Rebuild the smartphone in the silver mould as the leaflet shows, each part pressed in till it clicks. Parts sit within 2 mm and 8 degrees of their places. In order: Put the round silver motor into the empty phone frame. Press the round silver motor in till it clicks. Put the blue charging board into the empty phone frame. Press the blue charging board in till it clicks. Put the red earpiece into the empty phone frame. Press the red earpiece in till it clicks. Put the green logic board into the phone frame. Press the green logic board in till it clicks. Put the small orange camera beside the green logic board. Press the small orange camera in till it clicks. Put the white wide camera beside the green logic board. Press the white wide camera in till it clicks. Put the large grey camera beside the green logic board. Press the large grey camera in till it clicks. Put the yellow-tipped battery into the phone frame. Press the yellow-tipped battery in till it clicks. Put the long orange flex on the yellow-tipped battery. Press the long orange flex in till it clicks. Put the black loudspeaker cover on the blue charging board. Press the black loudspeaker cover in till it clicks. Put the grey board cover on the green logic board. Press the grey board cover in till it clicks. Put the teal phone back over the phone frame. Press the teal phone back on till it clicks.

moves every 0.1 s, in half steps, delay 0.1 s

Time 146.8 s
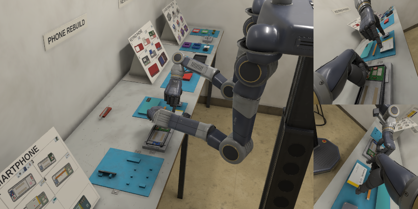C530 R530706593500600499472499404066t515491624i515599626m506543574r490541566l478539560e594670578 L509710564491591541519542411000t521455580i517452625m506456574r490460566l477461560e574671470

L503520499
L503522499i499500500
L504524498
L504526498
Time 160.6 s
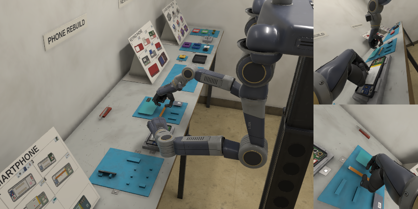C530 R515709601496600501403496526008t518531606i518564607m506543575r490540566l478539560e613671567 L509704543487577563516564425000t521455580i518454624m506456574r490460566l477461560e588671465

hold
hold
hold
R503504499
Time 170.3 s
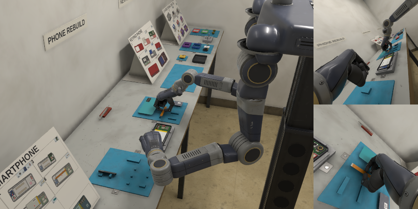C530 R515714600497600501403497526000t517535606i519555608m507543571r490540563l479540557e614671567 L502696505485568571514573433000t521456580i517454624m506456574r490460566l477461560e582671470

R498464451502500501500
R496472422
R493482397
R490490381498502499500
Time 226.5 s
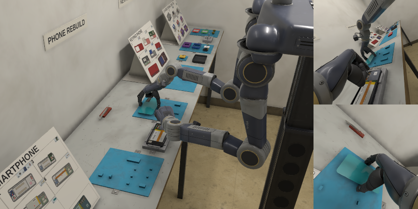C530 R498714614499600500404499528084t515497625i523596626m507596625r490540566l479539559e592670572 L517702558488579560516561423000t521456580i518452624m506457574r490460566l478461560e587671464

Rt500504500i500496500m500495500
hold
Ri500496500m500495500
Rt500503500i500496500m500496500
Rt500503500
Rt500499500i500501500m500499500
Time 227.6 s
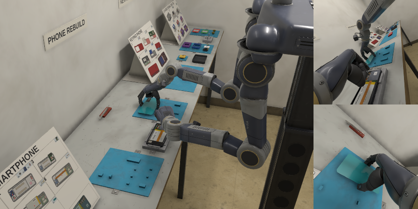C530 R498714614499600500404499528072t515503625i524590625m507590625r490540562l479540556e592670572 L517702558488579560516561423000t521456580i518452624m506457574r490460566l478461560e587671464

Rl500500498
Rr500500497l500500498
R503496499 L500496493502500501500
R503492499r500501497l500501498 L495496476
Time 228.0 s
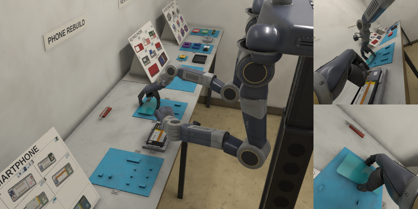C530 R498714614499600500404499528072t515502624i524590625m507590625r490540559l479540554e592670572 L517702558487579560516562423000t521456580i518452624m506457574r490460566l478461560e588671464

R502484497 L488494452504500500500
R501474494 L484490428507500500500
R504464477r499501499l500501499 L478488409508500502500
R509460452 L476488401508502502500
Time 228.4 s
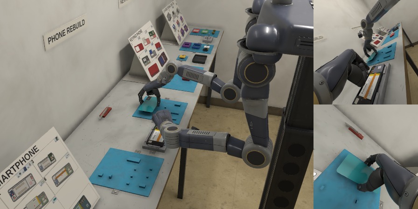C530 R498709612499600500404499528072t515502624i524590625m507590625r490541557l478541552e592670572 L512700543486576564515565426000t521456580i518452624m506457574r490460566l478461560e592670465

R515464426 L475488398509502501500
R519476403r500502499l500500499 L475488398509500501500
R522486386 L476488401508500502500
R524494378 L476490405508502502500
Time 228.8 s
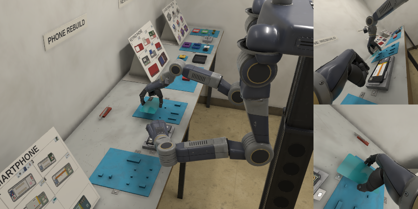C530 R503703588499600500404499528072t515502624i524590625m507590625r490543556l478542551e602671569 L506697518485570569514571431000t521456580i518452624m506457574r490460566l478461560e590671468

R523498375 L479490421506502501500
R523500375 L485492445504500500500
R522502381 L493496468
R523504388 L498498487
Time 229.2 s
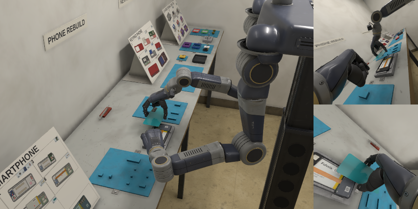C530 R507703561499600501404499528072t515502624i524590625m507590625r490543556l478541551e608672569 L503696508485568572514573433000t521456580i518452624m506457574r490460566l478461560e584671470

R520508405
R515514430
R509516457
R506514478
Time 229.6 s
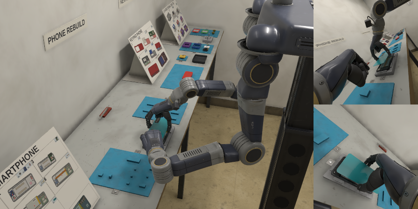C530 R510706548499600500404499528072t515502624i524590625m507590625r490543556l478541551e607672570 L503696507485568572514573433000t521456580i518452624m506457574r490460566l478461560e583671470

R502506492
hold
R502500501
hold
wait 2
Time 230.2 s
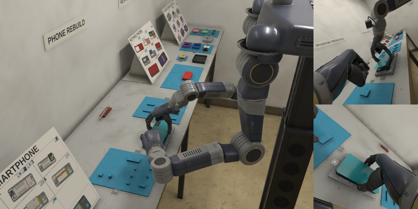C530 R510707547499600500404499528072t515502624i524590625m507590625r490543556l478541551e607672570 L503696508485568572514573433000t521456580i518452624m506457574r490460566l478461560e583671470

hold
R502502501
R502504501502500501500
R502506501503500502500
R503508499504500500500
R503508499504500500500
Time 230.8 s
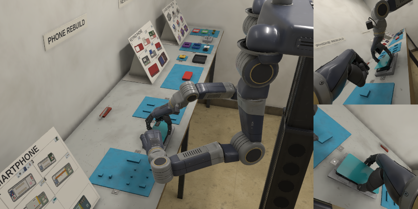C530 R510708547499600502404498528072t515502624i524590625m507590625r490543556l478541551e607672570 L503696508485568572514573433000t521456580i518452624m506457574r490460566l478461560e583671470

R503508499
R502506501502500501500
R502504501
Rt501509500
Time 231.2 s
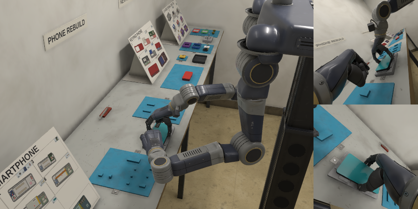C530 R510710547498600504404497528072t515502624i524590625m507590625r490543556l478541551e607672570 L503696508485568572514573433000t521456580i518452624m506457574r490460566l478461560e583671470

R503502499
hold
hold
hold
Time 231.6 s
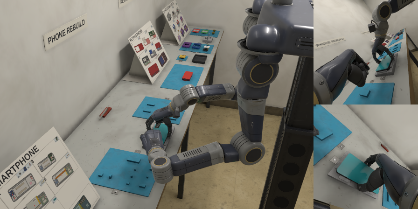C530 R510711547498600504404497528072t515503624i524590625m507590625r490543556l478541551e607672570 L503696508485568572514573433000t521456580i518452624m506457574r490460566l478461560e583671470

Rt500504500i500498500m500498499
Rt500500501i500499500m500499500
R503498499t500499500i500502500m500502500
Rt500498500i500503500m500503500
Rt500497500i500504500m500504500
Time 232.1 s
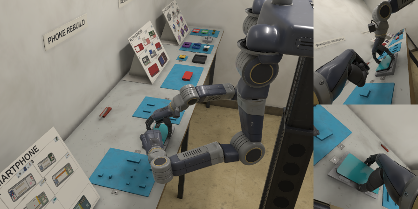C530 R510710547498600504404497528076t515501624i524592625m507592625r490543556l478541551e607672570 L503696508485568572514573433000t521456580i518452624m506457574r490460566l478461560e583671470

Rt500497500i500503500m500503500
Rr500499502l500499501
Rr500498506l501498505
Rt500501500r500499504l501499504
Rr500497504
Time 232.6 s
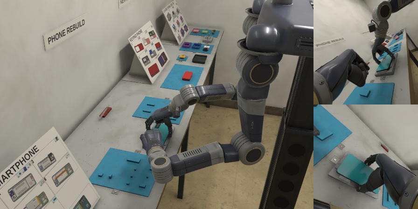C530 R510710547498600504404497528081t515498624i524594625m507594625r490541561l478540555e607672570 L503696508485568572514573433000t521456580i518452624m506457574r490460566l478461560e583671470

Rr500498504l501498503
Rl501498503
hold
Rr500501501l500500501
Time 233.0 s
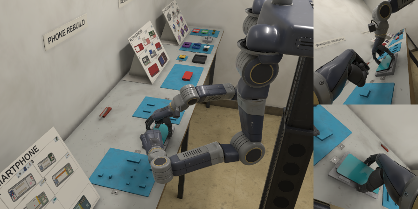C530 R510710547498600504404497528081t515499624i524594625m507594625r490539565l479538558e607672570 L503696508485568572514573433000t521456580i518452624m506457574r490460566l478461560e583671470

Rr500501501l500501501
R502498501r500501501
R502496501l500501501
R502488501r500500501
R502478501
R503474499
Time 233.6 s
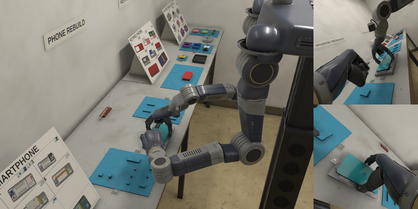C530 R510708547498600504404497528081t515499624i524594625m507594625r490540566l479539559e607672570 L503696508485568572514573433000t521456580i518452624m506457574r490460566l478461560e583671470

R503476499
R502484501
hold
hold
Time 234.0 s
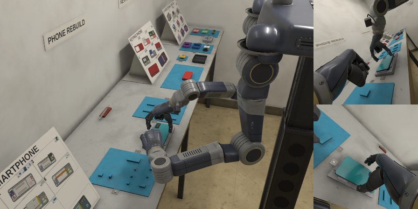C530 R510705547498600504404497528081t515499624i524594625m507594625r490540566l479539559e606672570 L503696508485568572514573433000t521456580i518452624m506457574r490460566l478461560e583671470

hold
hold
R503498499
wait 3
R502490501500498500500t500492500i500508500m500508500
R503480506500492500500t500489499i500512499m500512500
R510474519499474502500
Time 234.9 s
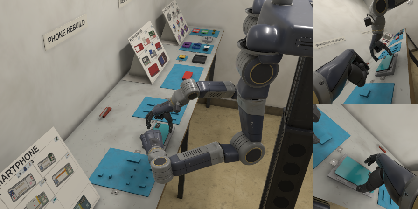C530 R510703547498600504404497527091t515494624i524601626m507599626r490540566l479539559e607672570 L503696508485568572514573433000t521456580i518452624m506457574r490460566l478461560e583671470

R517476535498454503500i500503499 L502500504
R521484547499442506500 L505500515
R526490552498438511500 L507502527
R526494554496438516500 L511506545
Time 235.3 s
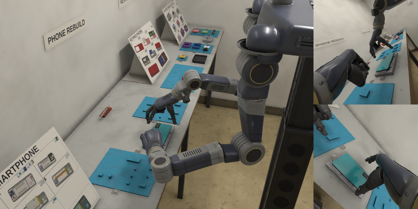C530 R514699556493600501401493485096t515488623i524604625m507606625r490540566l479539559e617671570 L503696511485568571514573433000t521456580i518452624m506457574r490460566l478461560e584671470

R526494554493442521500 L514508568
R525494556488448525500 L516510581
R527496557479454532500 L516512588498500499500
R528498560474460538500 L517512591
